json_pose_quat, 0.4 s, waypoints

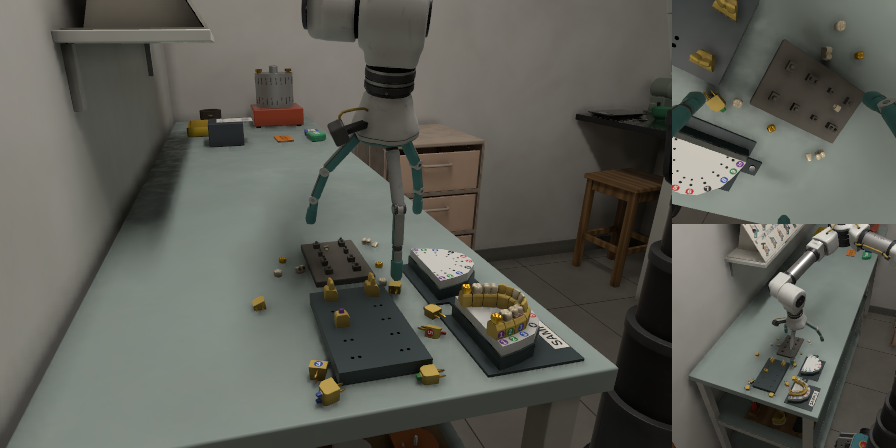R 452 -101 58, 1 -22 -98, 6 -97 22, 175, tips 0 -96 199, 83 48 200, -83 48 200. Base. Camera 606 518 311, -15 -92 -36, -99 16 -1
{"arm": {"position": [0.452, -0.101, 0.058], "rotation": [0.112, 0.993, 0.033, 0.002], "gripper": 0.175, "thumb": [0.000, -0.096, 0.199], "index": [0.083, 0.048, 0.200], "middle": [-0.083, 0.048, 0.200]}, "base": [0.000, 0.000, 0.000]}

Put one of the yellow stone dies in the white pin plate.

{"arm": {"position": [0.514, 0.004, 0.077], "rotation": [0.113, 0.993, -0.024, -0.004], "thumb": [0.000, -0.096, 0.200]}}
